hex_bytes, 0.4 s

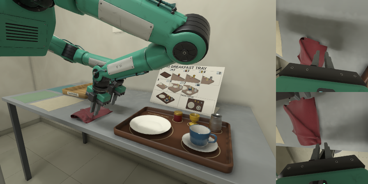R -213 270 655, -32 93 20, 80 38 -47, 16. L -155 267 797, -31 93 18, 80 36 -47, 18. Base. Camera 335, 0 25 97, 100 0 0

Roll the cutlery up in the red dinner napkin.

843968538543803800C7672E4B57524ED7F4800C8D800800800
